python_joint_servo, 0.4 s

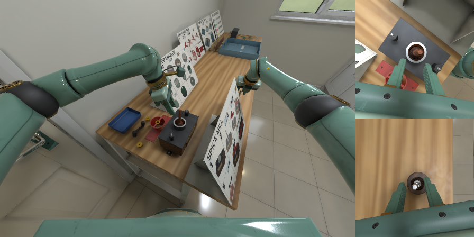R joints 80 28 -70 37 -141 75 5, 710 -377 973, 42 -12 -90, -26 -96 1, 36. L joints 88 24 -79 93 120 -95 2, 483 20 1060, -1 -35 -94, -100 7 -1, 36. Torso joints 373. Base. Head 0 49. Camera 131 0 1407, 65 0 -76, 0 -100 0
right.servo_j([1.396, 0.482, -1.219, 0.647, -2.457, 1.306, 0.084])
right.gripper.move(0.036)
left.servo_j([1.529, 0.426, -1.382, 1.617, 2.101, -1.656, 0.027])
left.gripper.move(0.036)
torso.move(0.373)
base.move(0.000, 0.000, 0.000)
head.move(-0.005, 0.862)

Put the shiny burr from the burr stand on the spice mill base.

right.servo_j([1.397, 0.478, -1.218, 0.639, -2.455, 1.303, 0.081])
right.gripper.move(0.000)
left.servo_j([1.543, 0.425, -1.370, 1.640, 2.113, -1.630, 0.084])
head.move(-0.003, 0.860)
